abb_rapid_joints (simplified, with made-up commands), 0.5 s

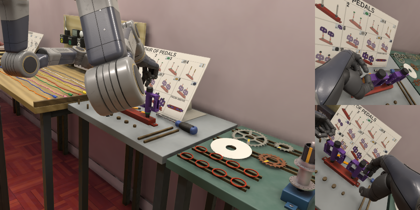R joints 101 34 -135 128 0 -57 42, 381 -108 174, 18 17 -97, 97 15 21, 34, tips 15 22 124, 24 71 125, 6 72 126, -10 41 66, -21 40 59. L joints -13 7 32 82 65 -74 -14, 475 96 134, -8 -88 -46, -100 9 1, 0, tips 18 -36 105, 19 -57 106, 7 -43 73, -10 -40 65, -21 -39 59. Torso joints 692. Base. Camera -272 -741 390, 73 61 -30, 66 -74 9
T_ROB_R: MoveAbsJ [101.1,33.9,-135.1,127.9,-0.5,-57.3,42.2], v10, fine, tool0;
T_ROB_R: g_MoveTo 34.2;
T_ROB_R: Set_thumb [15.2,21.9,124.3];
T_ROB_R: Set_index [23.9,70.8,125.4];
T_ROB_R: Set_middle [6.1,71.6,125.7];
T_ROB_R: Set_ring [-9.6,40.6,65.9];
T_ROB_R: Set_little [-21.0,39.6,59.0];
T_ROB_L: MoveAbsJ [-12.9,6.6,32.4,81.6,64.5,-74.3,-13.8], v10, fine, tool0;
T_ROB_L: g_MoveTo 0.0;
T_ROB_L: Set_thumb [18.0,-36.5,104.9];
T_ROB_L: Set_index [19.1,-56.8,106.3];
T_ROB_L: Set_middle [6.6,-43.5,73.2];
T_ROB_L: Set_ring [-9.9,-40.1,65.2];
T_ROB_L: Set_little [-21.4,-39.2,58.7];
Set_torso [692.4];
Set_base [0.0,0.0,0.0];

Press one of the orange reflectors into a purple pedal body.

T_ROB_R: g_MoveTo 34.6;
T_ROB_R: Set_thumb [15.1,21.5,124.3];
T_ROB_R: Set_index [23.9,71.3,125.3];
T_ROB_R: Set_ring [-9.7,40.7,65.1];
T_ROB_R: Set_little [-20.8,39.6,59.1];
T_ROB_L: MoveAbsJ [-16.5,5.4,27.4,94.3,43.7,-70.9,-6.2], v150, fine, tool0;
T_ROB_L: Set_thumb [17.6,-40.3,106.4];
T_ROB_L: Set_index [18.9,-52.0,107.8];
T_ROB_L: Set_middle [6.5,-43.6,74.7];
T_ROB_L: Set_ring [-10.0,-40.2,66.5];
T_ROB_L: Set_little [-21.5,-39.3,59.9];
Set_base [-0.1,0.0,0.0];
